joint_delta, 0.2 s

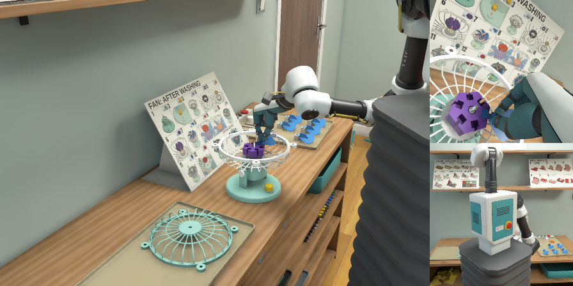R joints -18 18 124 -22 -90 67, 308 -391 164, 4 -8 -100, 47 -88 9, 0, tips 15 41 124, 16 54 125, 6 45 62, -10 43 56, -22 42 51. Torso joints 455. Base. Camera 602 651 627, -13 -90 -41, -99 15 -2

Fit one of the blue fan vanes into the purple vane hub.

R504491491491502503500t501511496i502489496m500500500r500500500l501499501 B500500500
